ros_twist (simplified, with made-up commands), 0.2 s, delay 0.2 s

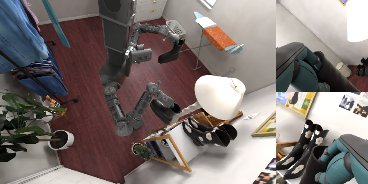R 522 -204 1361, 48 4 -88, 84 -32 44, 3, tips 16 39 124, 23 56 124, 8 57 125, -10 43 56. L 440 482 1360, 39 28 -88, -89 -15 -43, 5, tips 15 -33 125, 23 -56 124, 6 -50 126, -11 -43 56. Base. Camera 248 -607 2167, 1 45 -89, 93 32 17

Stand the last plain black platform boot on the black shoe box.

right_twist: {linear: {x: -0.003, y: 0.003, z: 0.002}, angular: {x: 0.00, y: 0.00, z: 0.00}}
right_gripper: {position: 0.000}
right_thumb: {thumb_x: 0.007, thumb_y: 0.003, thumb_z: -0.002}
right_index: {index_x: 0.001, index_y: 0.007, index_z: 0.010}
right_middle: {middle_x: 0.000, middle_y: 0.000, middle_z: 0.000}
right_ring: {ring_x: 0.000, ring_y: 0.000, ring_z: 0.000}
left_twist: {linear: {x: 0.000, y: 0.000, z: 0.000}, angular: {x: 0.00, y: 0.00, z: 0.00}}
left_gripper: {position: 0.000}
left_thumb: {thumb_x: 0.000, thumb_y: 0.000, thumb_z: 0.000}
left_index: {index_x: 0.000, index_y: 0.000, index_z: 0.000}
left_middle: {middle_x: 0.000, middle_y: 0.000, middle_z: 0.000}
left_ring: {ring_x: 0.000, ring_y: 0.000, ring_z: 0.000}
cmd_vel: {linear: {x: 0.000, y: 0.000}, angular: {z: 0.00}}
